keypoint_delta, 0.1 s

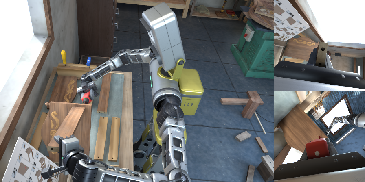R -169 972 980, 19 -15 -97, 87 -44 23, 42. L -196 721 505, -58 38 73, -1 -89 46, 18. Base. Camera 1166, 7 67 74, 99 -11 0

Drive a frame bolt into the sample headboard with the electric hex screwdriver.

R500497492509494503492503498 L500500504501518492500486508 B500500500
